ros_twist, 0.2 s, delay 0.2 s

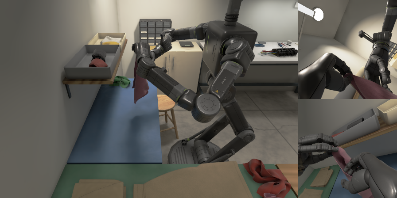R 434 56 1127, 5 93 -36, 100 -5 0, 18, tips 15 30 124, 21 63 125, 4 64 125, -13 65 122, -28 67 109. L 473 65 1201, 36 -82 -45, 22 54 -81, 0, tips 14 -43 122, 22 -54 125, 4 -54 125, -13 -50 121, -28 -52 109. Base. Camera 430 1033 1538, -1 -84 -55, -100 1 0

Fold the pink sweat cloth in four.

right_twist: {linear: {x: 0.000, y: -0.002, z: -0.099}, angular: {x: 0.18, y: -0.02, z: 0.00}}
right_gripper: {position: 0.017}
right_thumb: {thumb_x: 0.000, thumb_y: 0.000, thumb_z: 0.000}
right_index: {index_x: 0.000, index_y: 0.000, index_z: 0.000}
right_middle: {middle_x: 0.000, middle_y: 0.000, middle_z: 0.000}
right_ring: {ring_x: 0.000, ring_y: -0.009, ring_z: 0.000}
right_little: {little_x: -0.001, little_y: -0.012, little_z: 0.000}
left_twist: {linear: {x: 0.000, y: 0.000, z: 0.000}, angular: {x: 0.00, y: 0.00, z: 0.00}}
left_gripper: {position: 0.000}
left_thumb: {thumb_x: 0.000, thumb_y: 0.000, thumb_z: 0.000}
left_index: {index_x: 0.000, index_y: 0.000, index_z: 0.000}
left_middle: {middle_x: 0.000, middle_y: 0.000, middle_z: 0.000}
left_ring: {ring_x: 0.000, ring_y: 0.000, ring_z: 0.000}
left_little: {little_x: 0.000, little_y: 0.000, little_z: 0.000}
cmd_vel: {linear: {x: 0.000, y: 0.000}, angular: {z: 0.00}}
